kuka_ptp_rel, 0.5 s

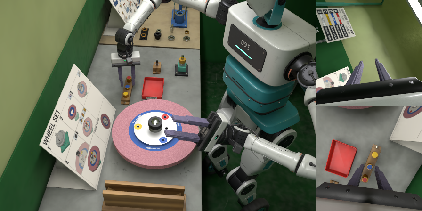R joints 97 61 -115 92 -87 71 -42, 472 -383 56, 0 0 -100, 95 -32 0, 44. L joints 49 61 -76 127 -64 -58 17, 549 183 362, 87 -23 43, -45 -4 89, 45. Torso joints 374. Base. Camera 881 729 1102, -32 -62 -71, -89 46 1

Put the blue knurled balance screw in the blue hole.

R: PTP_REL {A1 -2.25, A2 -1.00, A3 -0.21, A4 -1.44, A5 -0.43, A6 -2.12, A7 -0.28}
